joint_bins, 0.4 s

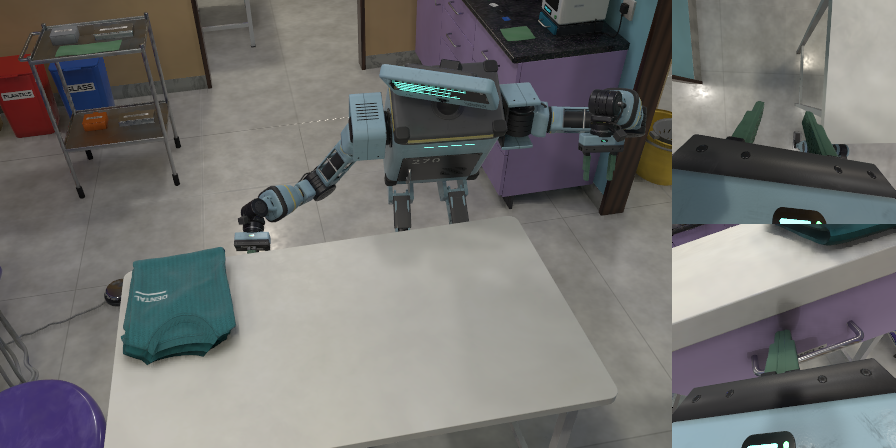R joints 13 25 57 102 78 -55 -47, 390 -648 730, 92 -7 -38, -8 -100 0, 0. L joints 124 78 -48 123 99 -108 40, 424 384 1028, 37 -3 -93, -9 -100 0, 55. Torso joints 286. Base. Camera 1879 -402 2172, -76 2 -65, 6 100 -5

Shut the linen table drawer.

129 129 127 127 127 129 129 0 128 128 128 128 128 128 128 127 128 128 128 128
